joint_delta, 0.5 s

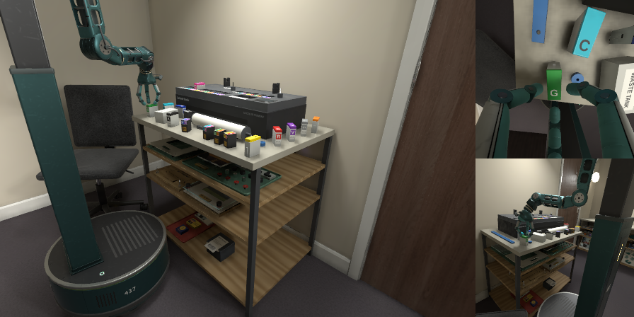R joints -29 -3 94 31 -65 127, 344 205 862, 0 0 -100, -25 -97 0, 43, tips 0 -30 153, 26 15 152, -26 15 153. Torso joints 829. Base. Camera -142 -1149 1107, 58 71 -38, 78 -63 2

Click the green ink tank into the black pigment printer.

R500505456511533478499t500502500i499500500m502499500
